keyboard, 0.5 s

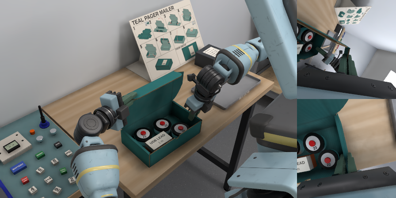R 174 765 866, -17 97 20, 76 0 65, 9. L -47 600 775, 57 7 82, -16 -97 19, 2. Base. Camera 824, 0 62 79, 100 -1 0

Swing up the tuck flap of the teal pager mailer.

R> x9 L> a2 f23 w2 i28 j25 x2
